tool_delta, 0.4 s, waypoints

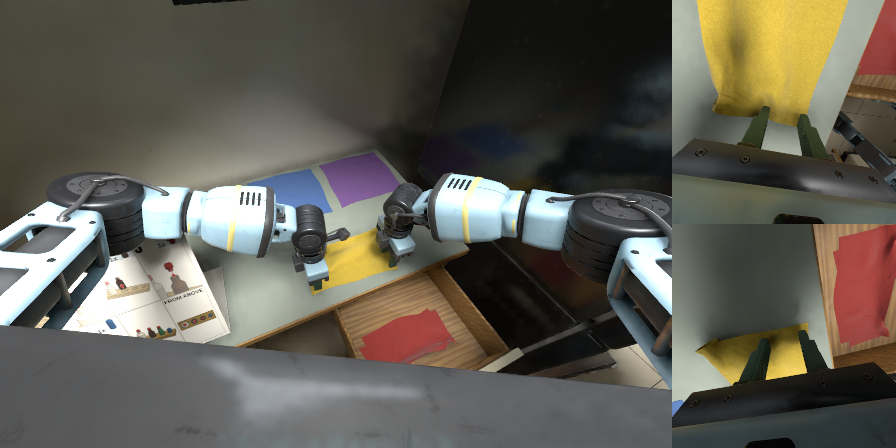R 148 586 374, 0 100 0, 32 0 -95, 40. L -54 586 307, 0 100 0, 31 0 -95, 40. Base. Head 5 50. Camera 1406, 0 77 64, 100 0 0

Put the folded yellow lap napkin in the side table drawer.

R500500506501500501500 L500500504499501499500 B499500500
